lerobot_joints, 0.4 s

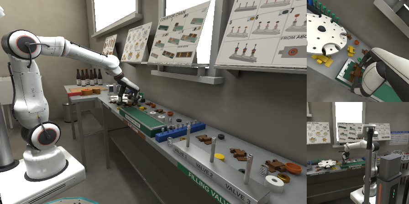R joints -5 -8 114 -31 53 18, 563 23 67, -8 2 -100, 95 -30 -9, 21, tips 24 38 154, 24 96 156, 9 64 89, -14 61 80, -31 59 72. Torso joints 267. Base. Camera -106 -788 364, 72 64 -25, 67 -75 1
{"j1.pos": -5.4, "j2.pos": -8.3, "j3.pos": 114.1, "j4.pos": -31.2, "j5.pos": 53.2, "j6.pos": 17.6, "grip.pos": 15, "thumb_x.pos": 24.1, "thumb_y.pos": 37.9, "thumb_z.pos": 154.4, "index_x.pos": 23.9, "index_y.pos": 95.9, "index_z.pos": 156.1, "middle_x.pos": 9.0, "middle_y.pos": 64.1, "middle_z.pos": 88.9, "ring_x.pos": -14.1, "ring_y.pos": 60.9, "ring_z.pos": 79.5, "little_x.pos": -31.1, "little_y.pos": 59.2, "little_z.pos": 72.2, "t1.pos": 266.8, "forward.pos": 0.0, "left.pos": 0.0, "turn_left.pos": 0.0}

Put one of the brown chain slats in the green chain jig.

{"j1.pos": -4.9, "j2.pos": -8.3, "j3.pos": 115.9, "j4.pos": -29.4, "j5.pos": 50.2, "j6.pos": 17.1, "grip.pos": 4, "thumb_x.pos": 24.4, "thumb_y.pos": 44.6, "thumb_z.pos": 151.7, "index_x.pos": 25.0, "index_y.pos": 88.1, "index_z.pos": 153.6, "middle_x.pos": 9.1, "middle_y.pos": 63.3, "middle_z.pos": 89.5, "ring_x.pos": -14.3, "ring_y.pos": 61.3, "ring_z.pos": 79.2, "little_x.pos": -30.5, "little_y.pos": 58.9, "little_z.pos": 72.4, "t1.pos": 266.9, "forward.pos": 0.0, "left.pos": 0.0, "turn_left.pos": 0.0}
